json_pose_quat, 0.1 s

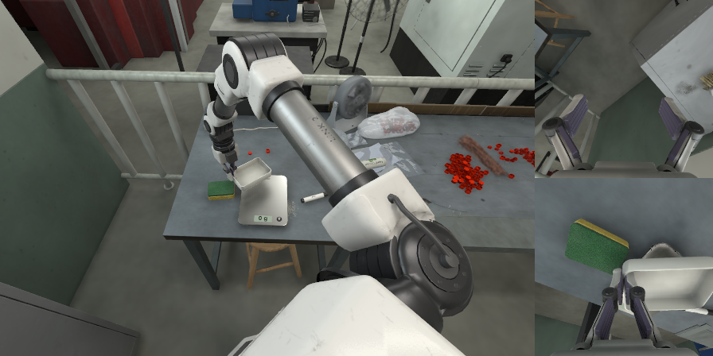R 603 -340 84, -13 2 -99, -12 -99 0, 2. L 680 247 334, 0 0 -100, 0 100 0, 96. Camera 114 -53 744, 46 -43 -77, -68 -73 0
{"right": {"position": [0.603, -0.340, 0.084], "rotation": [0.004, -0.996, 0.060, 0.068], "gripper": 0.002}, "left": {"position": [0.680, 0.247, 0.334], "rotation": [0.001, 0.000, -1.000, 0.000], "gripper": 0.096}}

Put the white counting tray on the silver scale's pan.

{"right": {"position": [0.582, -0.347, 0.082], "rotation": [0.013, -0.979, 0.190, 0.067], "gripper": 0.000}, "left": {"position": [0.680, 0.248, 0.334], "rotation": [0.000, 0.000, -1.000, 0.000]}}
